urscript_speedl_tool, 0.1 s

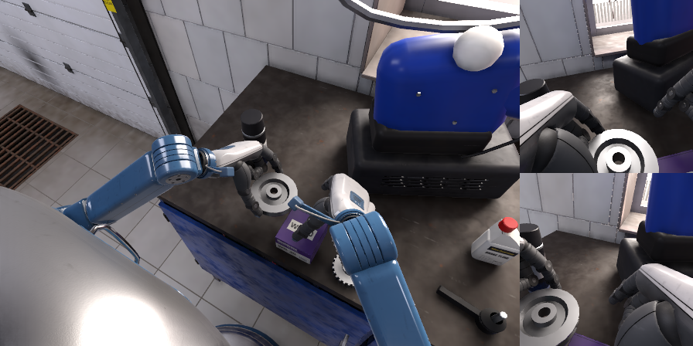R 69 685 378, -39 89 25, 52 -1 85, 93, tips 21 -11 176, 22 144 177, 9 62 106, -14 57 94, -30 55 85. L -38 690 447, 42 89 -19, -43 1 -90, 77, tips 21 2 177, 21 -129 178, 9 -64 89, -14 -61 80, -31 -59 73. Camera 1673, -7 81 58, 100 9 0

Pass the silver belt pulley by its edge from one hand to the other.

speedl(in_tool([0.005, 0.001, 0.003, 0.00, 0.00, 0.00]), a=5) # right
rq_move(82) # right
set_thumb([0.000, 0.000, 0.000]) # right
set_index([0.000, 0.000, 0.000]) # right
set_middle([0.000, 0.000, 0.000]) # right
set_ring([0.000, 0.000, 0.000]) # right
set_little([0.000, 0.000, 0.000]) # right
speedl(in_tool([0.122, 0.015, 0.046, -0.08, 0.02, 0.17]), a=5) # left
rq_move(140) # left
set_thumb([0.000, 0.000, 0.000]) # left
set_index([0.000, 0.000, 0.000]) # left
set_middle([0.000, 0.000, 0.000]) # left
set_ring([0.000, 0.000, 0.000]) # left
set_little([0.000, 0.000, 0.000]) # left
